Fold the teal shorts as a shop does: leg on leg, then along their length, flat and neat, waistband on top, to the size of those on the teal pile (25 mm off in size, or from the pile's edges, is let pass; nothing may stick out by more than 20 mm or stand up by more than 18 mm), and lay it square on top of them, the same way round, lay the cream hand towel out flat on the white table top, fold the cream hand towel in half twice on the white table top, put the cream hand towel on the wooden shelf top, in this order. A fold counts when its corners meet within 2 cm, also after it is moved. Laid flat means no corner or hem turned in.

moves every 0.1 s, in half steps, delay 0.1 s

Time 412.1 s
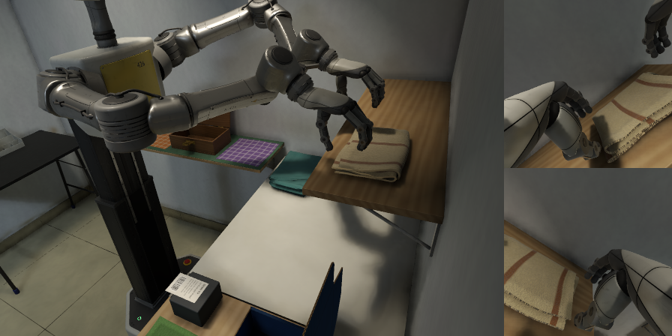C531 R545592414524596483579471446066t512510634i525592635m507592635r488593631e430561400 L569591466531593478425538554055t513485634i525414635m506414635r489413631e507533574

hold
hold
hold
hold
B505500500
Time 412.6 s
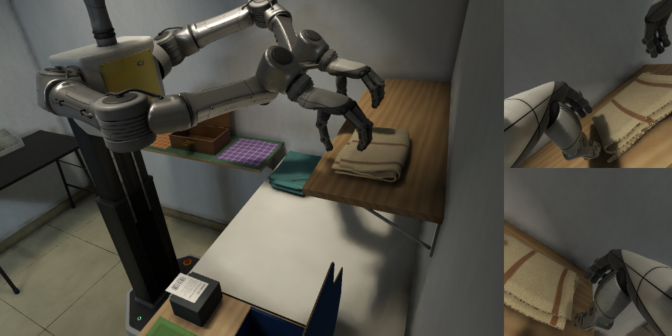C531 R545592414524596483579471446066t512510634i525592635m507592635r488593631e430560400 L569591466531593478425538554055t513485634i525414635m506414635r489413631e507533574

B512500500
B517500500
B514500500
hold
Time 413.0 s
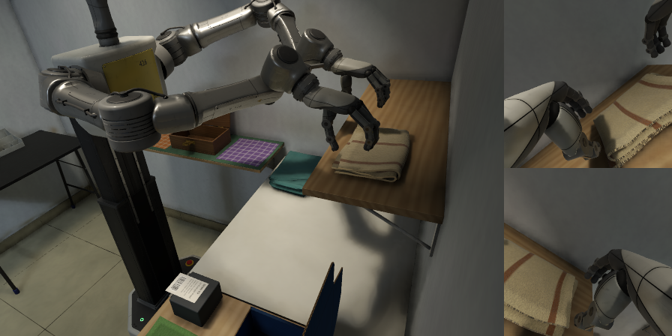C531 R550592412524596483579471446066t512510634i525592635m507592635r488593631e434560398 L574590464531593478425538554055t513485634i525414635m506414635r489413631e511533572

hold
R481484509
hold
hold
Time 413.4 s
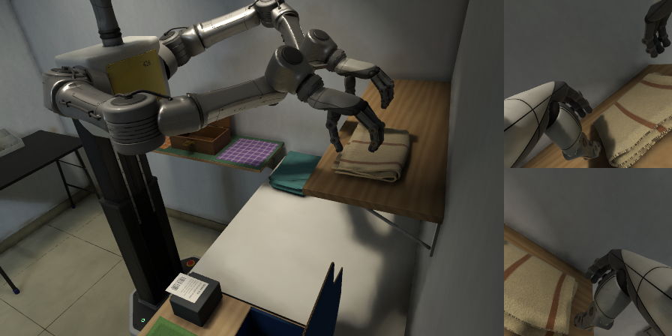C531 R550591412525595483579470446066t512510634i525592635m507592635r488593631e435560397 L574590463531593478425538554055t513485634i525414635m506414635r489413631e512533572

hold
hold
hold
hold
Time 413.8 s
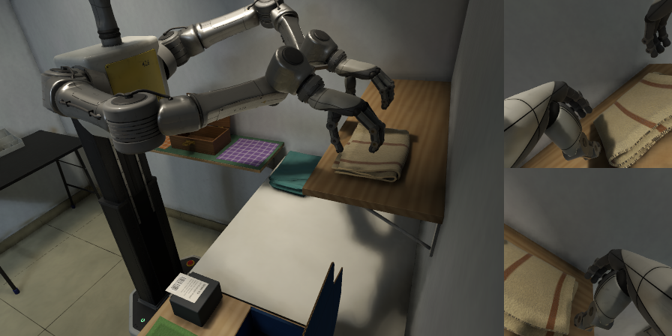C531 R551592411524596484579471446066t512510634i525592635m507592635r488593631e435560398 L575591463530593478425537554055t513485634i525414635m506414635r489413631e512533571

hold
R494498501502500501500 L493496503500500500500
R501504498504502505500 L498502499502500501500
R505508496506504509500 L500506497502500504500
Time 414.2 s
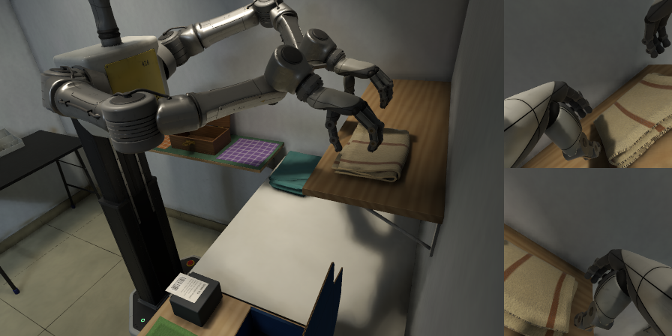C531 R550592411523596484579472446066t512510634i525592635m507592635r488593631e435560397 L574590463530593478425537554055t513485634i525414635m506414635r489413631e512533572

R506508495509506511500 L500506497504500505500
R505508496511506513500 L498506499504500505500
R504508498512506514500 L496504499504500505500
R505510496511506515500 L494502498504500505500
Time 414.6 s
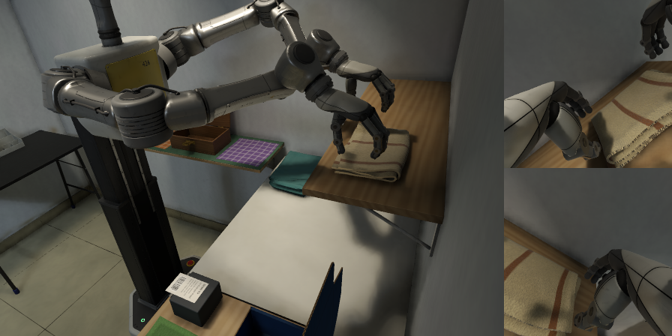C531 R552594411514599490579483441066t512510634i525592635m507592635r488593631e438559401 L575593463527594480423533555055t513485634i525414635m506414635r489413631e512532570

R507510497511506515500 L496504499504500505500
R506510495513506517500 L498506499504500505500
R506512495513506517500 L497506498504500505500
R506512495511506513500 L497506498505500504500
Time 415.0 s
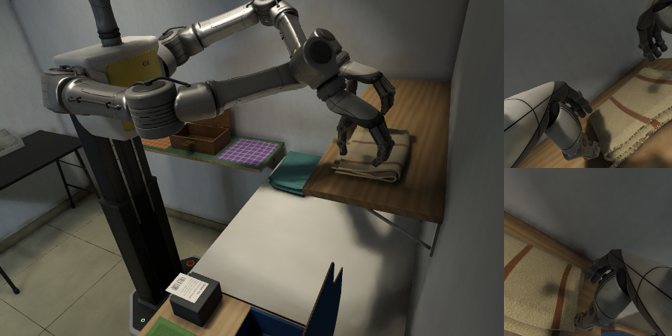C531 R554597410501600500577499437066t512510634i525592635m507592635r488593631e444558408 L575594462523596483422529556055t513485634i525414635m506414635r489413631e512531568

R504508495507506510500 L497504498505500504500
R500504497507504507500 L496502499
R497502500505502506500 L496500499502498501500
R496500499 L496500502502500501500
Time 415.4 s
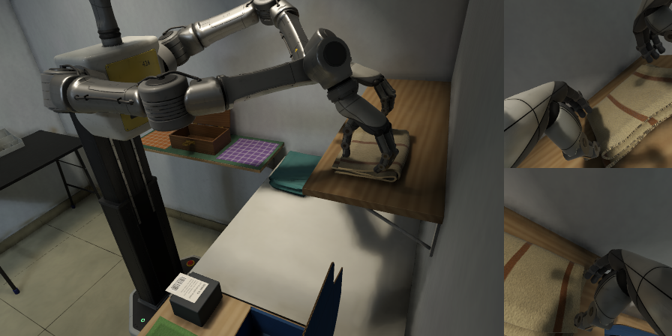C531 R555599409494600506575509434066t512510634i525592635m507592635r488593631e448557415 L574596462521597485421525556055t513485634i525414635m506414635r489413631e511530565

hold
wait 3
L496498499
hold
hold
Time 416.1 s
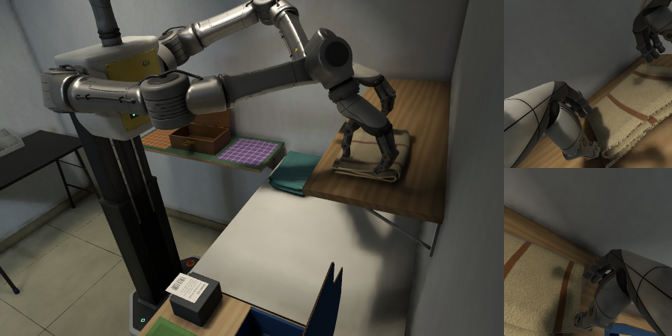C531 R555600409493600506575510434066t512510634i525592635m507592635r488593631e449557416 L574596462520597486421525557055t513485634i525414635m506414635r489413631e511530565

R494500498
R494502498 L497502498
R495504496 L499504494
R496506495 L502508494
R496508495 L501510496
